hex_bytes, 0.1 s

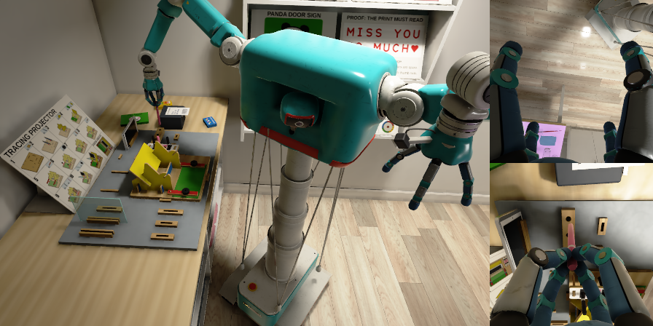R -388 671 1236, 0 100 1, 68 0 -74, 5, tips 0 -9 123, 10 0 122, 0 9 123, -8 0 123. L 362 398 433, 0 100 0, -78 0 62, 126, tips 0 73 123, 73 0 123, 0 -73 123, -73 0 123. Base. Camera 862, 1 63 77, 100 -2 0

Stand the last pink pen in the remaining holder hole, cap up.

7D28E97A18077FC802FFF800800800800800800800800800800800800800800800800800800000800800800800800800800800800800800800800800800
